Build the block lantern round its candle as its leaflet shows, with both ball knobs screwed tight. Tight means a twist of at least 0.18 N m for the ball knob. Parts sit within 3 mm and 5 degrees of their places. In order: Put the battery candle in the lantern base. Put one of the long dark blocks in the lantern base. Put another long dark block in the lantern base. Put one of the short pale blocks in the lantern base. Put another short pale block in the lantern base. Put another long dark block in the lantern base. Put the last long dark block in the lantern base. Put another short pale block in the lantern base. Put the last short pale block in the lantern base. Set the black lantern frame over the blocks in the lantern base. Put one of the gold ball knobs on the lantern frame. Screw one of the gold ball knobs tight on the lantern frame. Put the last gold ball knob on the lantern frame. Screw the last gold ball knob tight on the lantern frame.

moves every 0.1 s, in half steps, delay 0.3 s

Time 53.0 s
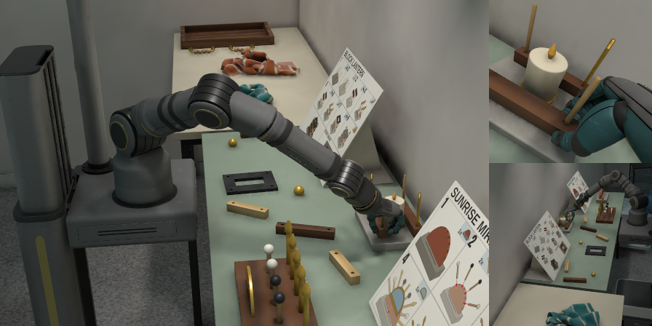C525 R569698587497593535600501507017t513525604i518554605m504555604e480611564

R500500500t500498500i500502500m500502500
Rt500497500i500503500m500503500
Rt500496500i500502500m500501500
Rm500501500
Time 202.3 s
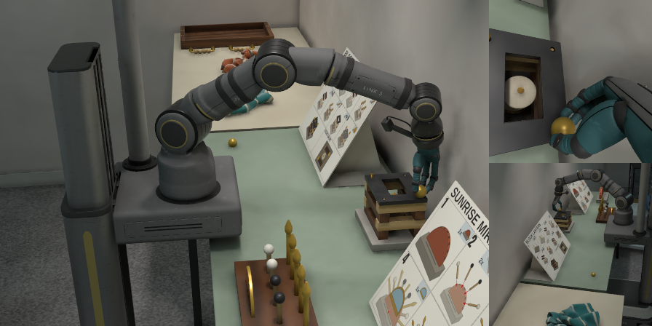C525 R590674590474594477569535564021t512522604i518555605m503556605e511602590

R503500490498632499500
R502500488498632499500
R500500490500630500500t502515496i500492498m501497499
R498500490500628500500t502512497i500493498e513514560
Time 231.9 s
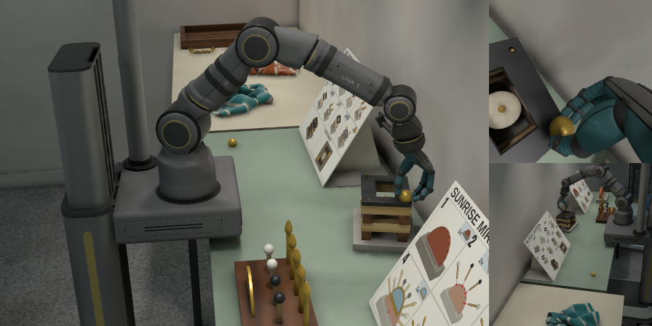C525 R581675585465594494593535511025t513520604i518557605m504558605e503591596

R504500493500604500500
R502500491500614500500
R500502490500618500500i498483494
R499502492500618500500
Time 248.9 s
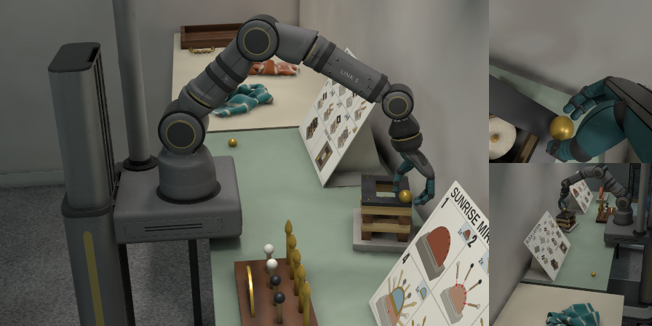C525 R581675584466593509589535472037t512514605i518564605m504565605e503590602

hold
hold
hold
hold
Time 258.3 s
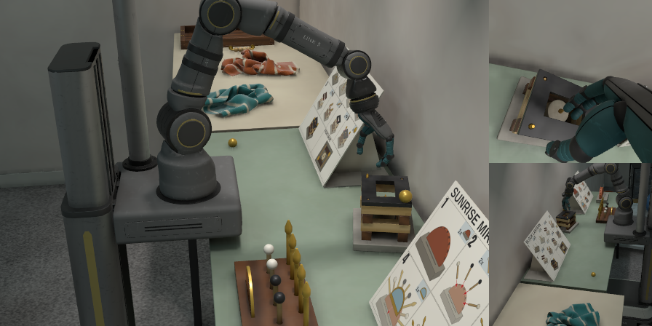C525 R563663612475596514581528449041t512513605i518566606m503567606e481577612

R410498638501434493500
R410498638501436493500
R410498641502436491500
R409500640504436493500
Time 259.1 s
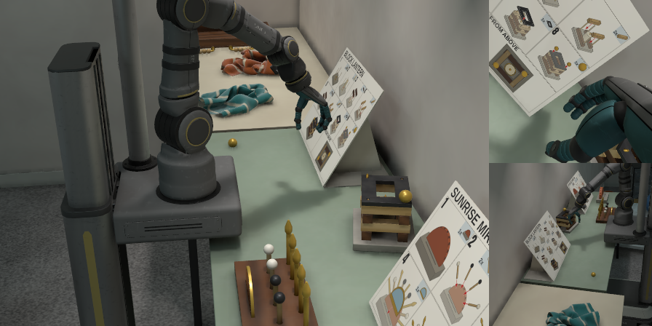C525 R532663660483598495596517521041t512513605i518566606m503567606e464574609

R410500638508436494500
R410500638509436495500
R410498638508434496500
R410500638508434496500
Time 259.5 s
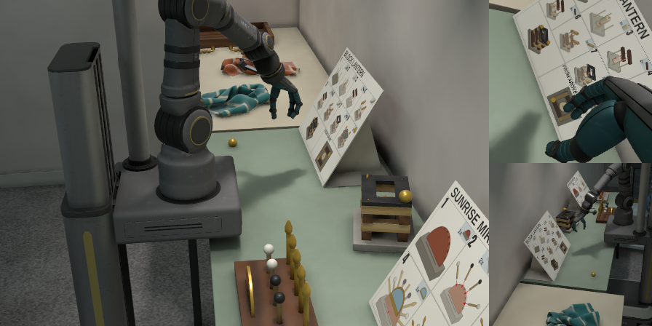C525 R518663681489599492584513553041t512513605i518566606m503567606e464574613

R413502638510434498500
R413518635511436499500
R419540627511440499500
R434578606510450500500
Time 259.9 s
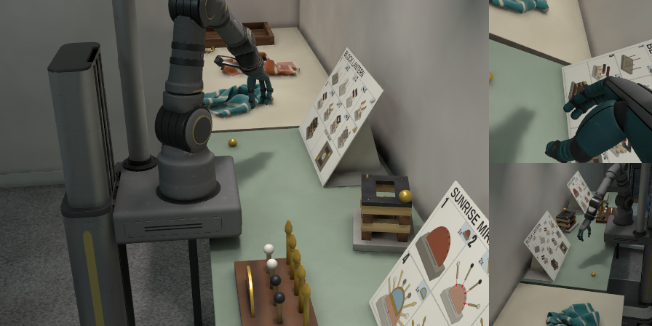C525 R501663708497600493553508584041t512513605i518566606m503567606e469576622

R451612582507462501500
R474630548507478501500
R488628521504490501500
R499600504
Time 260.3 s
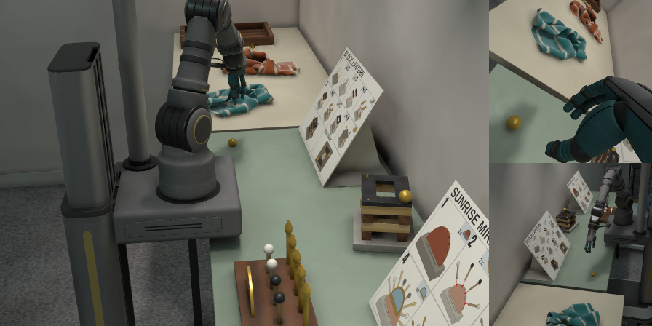C525 R486669730500600497520503598041t512513605i518566606m503567606e476583636

R503570500
R504536498
hold
R504504498
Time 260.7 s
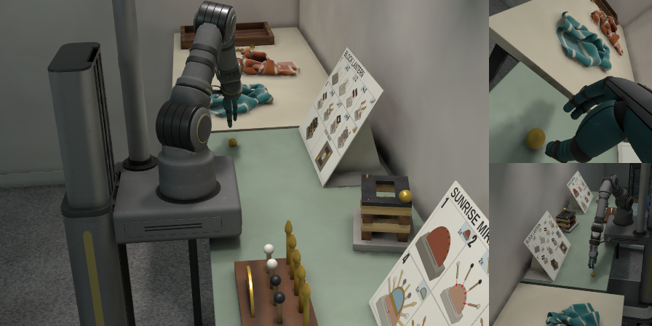C525 R482690736500600499510501599041t512513605i518566606m503567606e478593649

R501500498500500500500
R501500498
R501500498
R503510500
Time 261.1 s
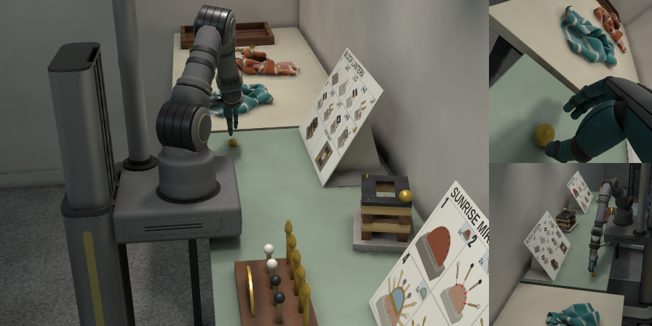C525 R482694736500600500510500599041t512513605i518566606m503567606e478595651

R503522500
R502538501
R502548501
R502548501
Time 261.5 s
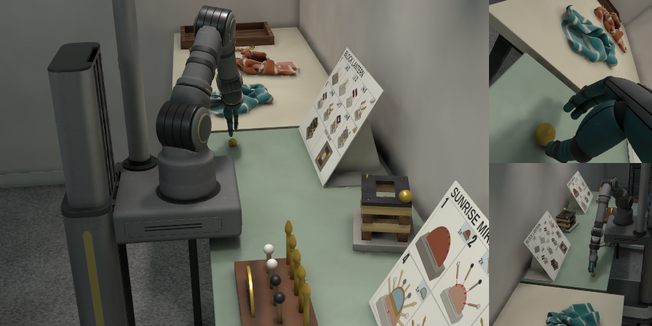C525 R483695736500600500510500599041t512513605i518566606m503567606e478595651

R501538498
R501522498501500498500
hold
hold
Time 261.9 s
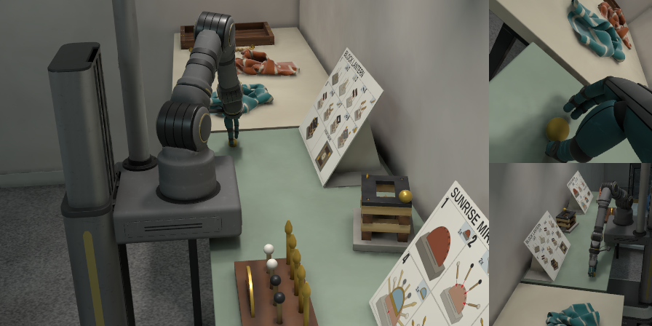C525 R483703737500600500510500599041t512513605i518566606m503567606e477600655

Rt501504500i500497500m500497500
Rt501509500i500491500m500491500
Rt500513500i500487500m500487500
Rt500502499i500497499m500498499
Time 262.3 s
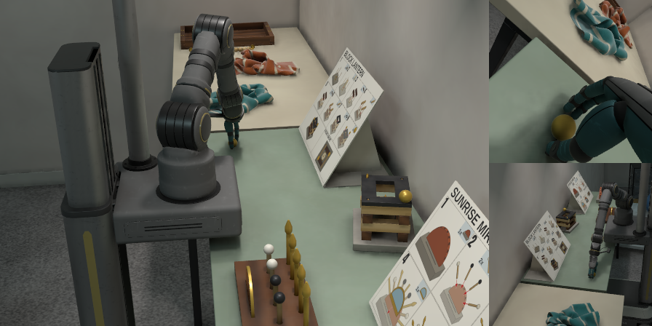C525 R483705737500600500510500599041t512513605i518566606m503567606e476601657

Rt501508498i500495498m500498498
Rt502515495i499491497m500497498
Rt502520494i499487497m500494498
R501490498
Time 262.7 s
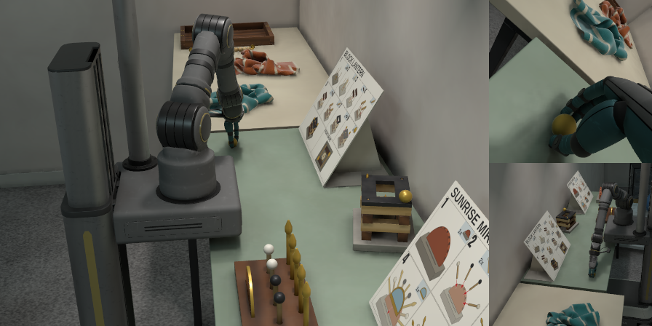C525 R483705737500600500510500599025t512520605i518558606m503557606e476601657

R501478498i499487496m500494498
R501460498
R501448498
R501448498
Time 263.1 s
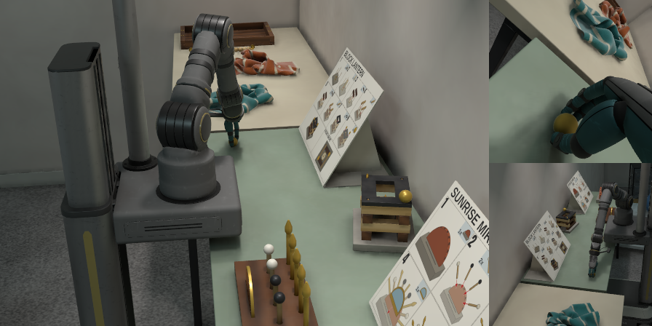C525 R483705737500600500510500599022t513523604i518557605m503558604e476601657

R501460498
R501476498
hold
R501496498
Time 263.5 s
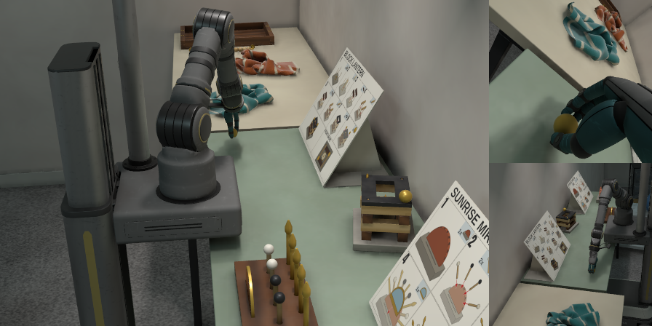C525 R483698737500600500510500599022t513523604i517557605m503557604e477597653

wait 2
R507492488497500500500
R516484477494498498500
R534466455489498494500
R549452434485498493500
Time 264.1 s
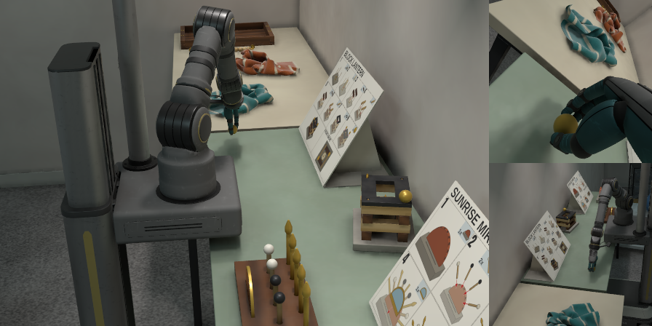C525 R483695737500600500510500599022t513523604i517557605m503557604e477596652

R567436412479498491500
R576428397478496489500
R581426388476494488500
R584428382476494491500t500518495
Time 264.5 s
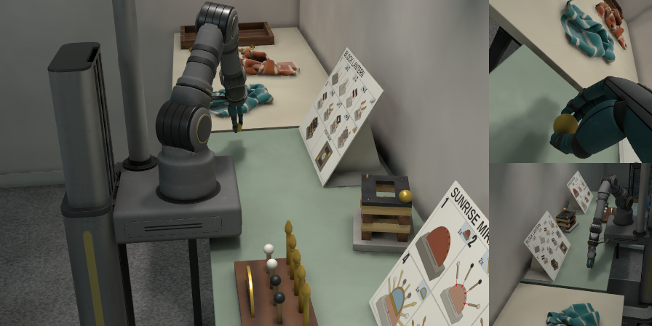C525 R487690731503600495509505599022t513523604i517557605m503557604e480592647

R583432379479492494500
R586434376481492498500
R585440374486490499500
R587446372487490503500
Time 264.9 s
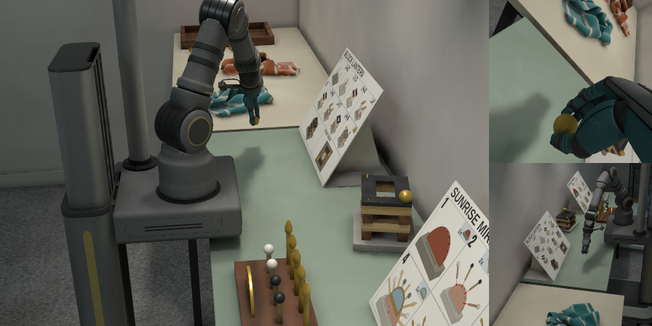C525 R499680715509598484508515599022t513523604i517557605m503557604e483583631

R586454369491488505500
R586462366494488511500
R587472362500486516500
R587482359506484521500t503518494i500489497m501494498e513502469
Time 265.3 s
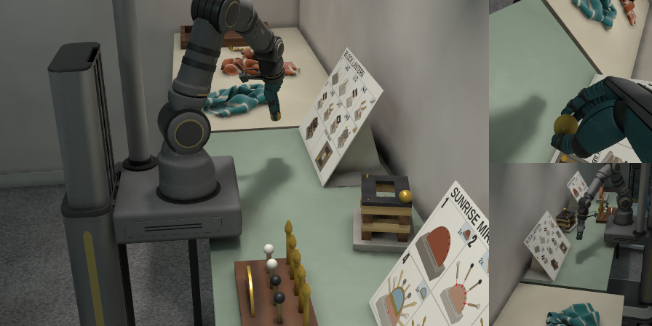C525 R515668691513596474503525597022t511523604i517556605m503557604e480578617

R590492359511482522500
R590500359513482521500
R591506360514480517500
R591512360515480513500
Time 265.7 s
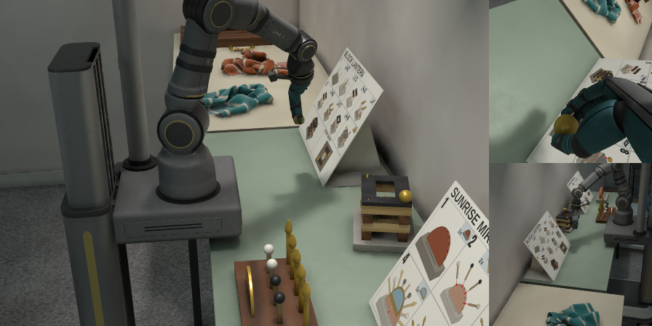C525 R528663671509596474495527596022t511523604i517556605m503557604e477576610

R592520363516478508500
R593524367519478505500
R587528378520478501500
R577526393520482498500
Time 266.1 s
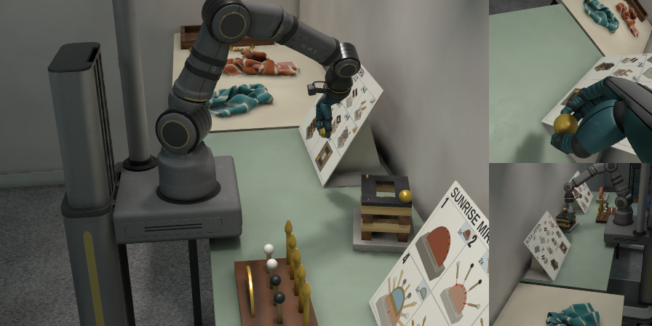C525 R545663644499599483479516596021t512523604i518557605m503557604e488580602

R557522420515486497500
R537516448510492498500
R519508474504494498500
R509502489501498498500t502511497i499492498m501496499
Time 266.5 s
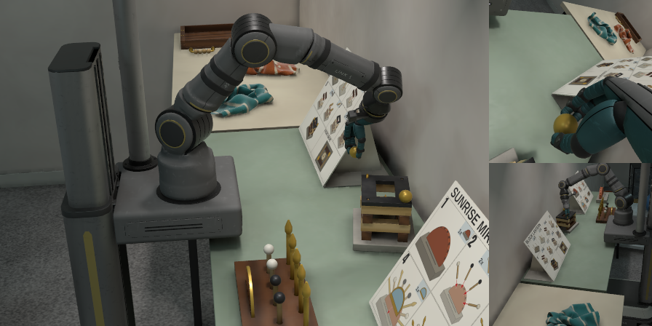C525 R560668623499600495466504594021t512523604i518557605m503557604e501590591

hold
Rt502512497
hold
R498500499
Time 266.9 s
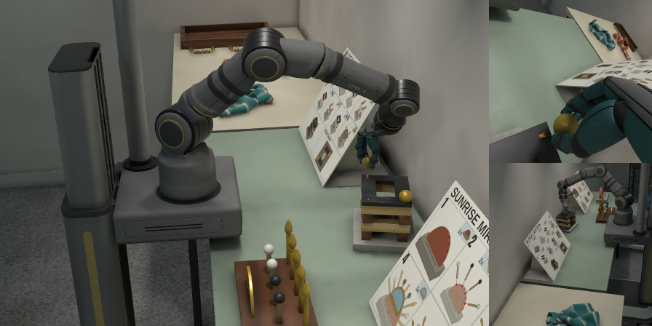C525 R565670617500600500462500593022t512523604i518557605m503557604e505596588

R496506492
R494514485
R493520484
R494520485
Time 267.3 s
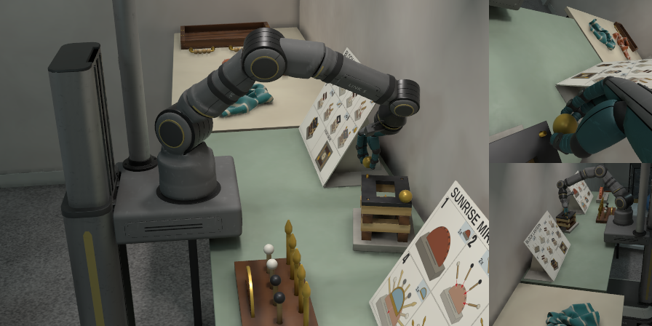C525 R565670617500600500463500593022t513522604i518557605m504557605e505595588

R496518492
R498516496
R500512500
hold
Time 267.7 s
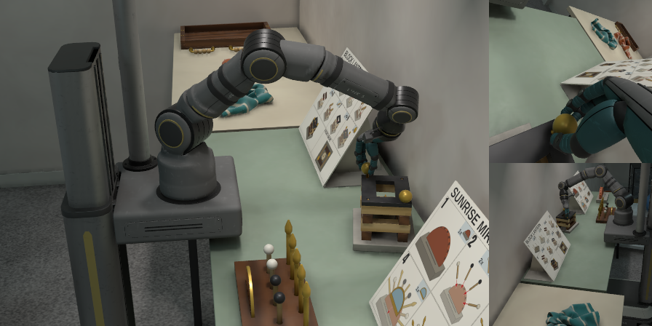C525 R564673614500600500463500593022t513522604i518557605m504557605e505596587

hold
Rt502515496i499491498m500495499
Rt502517495i499490497m500494498
Rt501513496i500492498m500496498
Rt500505499i500497499m500499499
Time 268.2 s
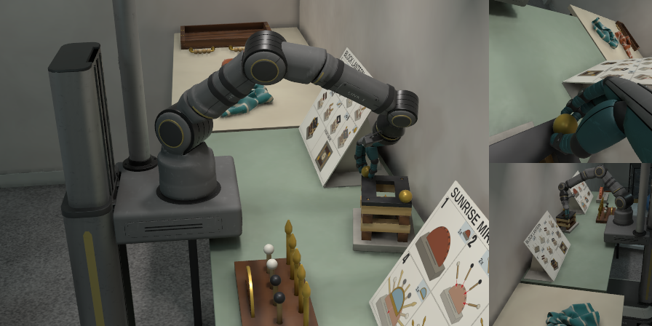C525 R564675614500600500463500593023t513522604i518557605m503557604e506596586

Rt500499500i500501500m500501500
Rt500499500i500502500m500502500
Rt500498500i500502500m500502500
Rt500498500i500503500m500503500
Rt500496500i500504500m501504500
Rt500496500i500503500m500502500
Rm500501501
Ri500501500m500501501
hold
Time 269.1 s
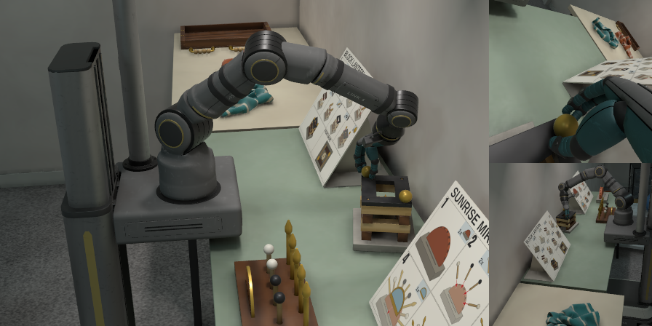C525 R564675614500600500463500593031t512518604i518561605m504562604e506597586

R499498502493500496500
R499496504481500492500
R496494507467500486500
R497490510458500481500
R495492512458500481500
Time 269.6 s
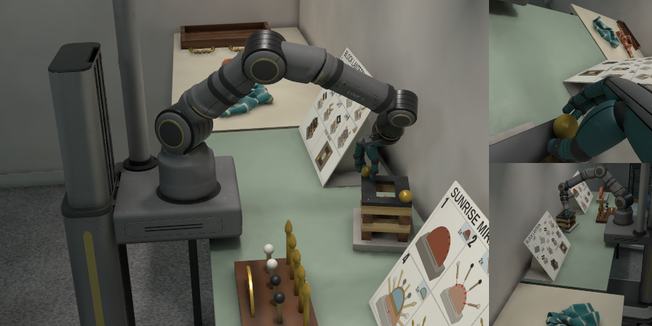C525 R564675614501600498463503593035t512516604i518563605m504563605e505596586

R496492507465500486500t500503500i500498500m500497500
R499496504478500492500t500509500i500492500m500492500
Rt500504500i500496500m500497500
Rt501506499i500497499m500499499
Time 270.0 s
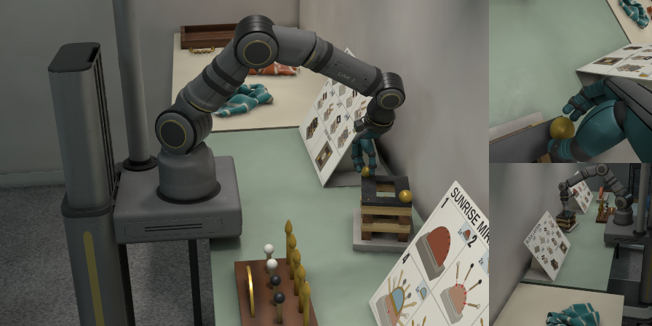C525 R564674615511596475464527589035t512516604i518563605m504563605e501590593

Rt501512497i499495499m500499499
Rt502519494i499491497m500496498
hold
Rt502519494i500490497m500494499
